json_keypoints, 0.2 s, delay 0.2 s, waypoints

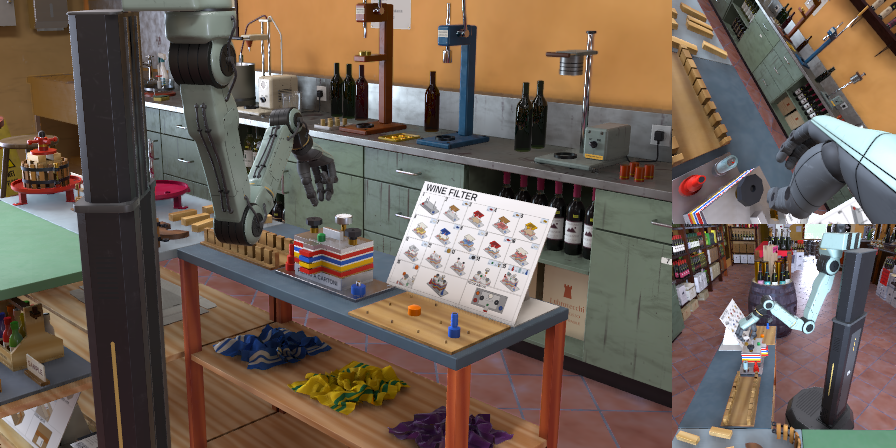R 311 482 214, 20 -7 -98, 42 91 2, 39, tips 20 27 149, 31 85 150, 9 85 150, -13 48 79. Base. Camera 353 -1784 763, 0 96 -27, 100 0 -1
{"arm": {"points": [286.1, 491.2, 331.0, 298.0, 455.5, 213.3, 323.2, 509.4, 214.5], "thumb": [20.0, 26.9, 148.8], "index": [31.0, 85.3, 150.0], "middle": [8.7, 85.5, 150.0], "ring": [-13.4, 48.5, 79.2]}, "base": [0.0, 0.0, 0.000]}

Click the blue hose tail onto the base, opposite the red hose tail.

{"arm": {"points": [345.0, 409.5, 360.8, 352.5, 373.4, 242.8, 379.6, 426.4, 243.3], "thumb": [19.0, 26.9, 148.8], "middle": [8.6, 86.3, 150.0], "ring": [-13.4, 48.7, 79.7]}, "base": [0.2, 0.0, 0.000]}
